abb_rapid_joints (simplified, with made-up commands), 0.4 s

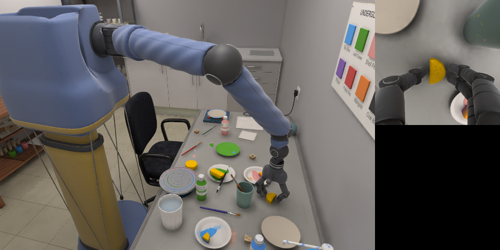R joints 88 118 -137 83 -42 6 -10, 29 -968 750, 0 0 -100, 38 92 0, 47, tips 0 -36 177, 15 34 178, -15 34 178. Torso joints 840. Base. Camera -872 -892 1605, 82 30 -48, 33 -94 -4
MoveAbsJ [88.5,117.5,-136.8,83.0,-42.2,5.7,-9.7], v10, fine, tool0;
g_MoveTo 47.1;
Set_thumb [0.0,-35.5,176.6];
Set_index [15.2,34.1,177.9];
Set_middle [-15.2,33.9,177.7];
Set_torso [840.1];
Set_base [0.0,0.0,0.0];

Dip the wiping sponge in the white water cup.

MoveAbsJ [88.0,117.7,-136.2,83.4,-42.5,5.6,-9.7], v20, fine, tool0;
g_MoveTo 41.2;
Set_thumb [0.0,-33.1,176.4];
Set_index [15.2,32.3,178.1];
Set_middle [-15.2,32.3,178.0];
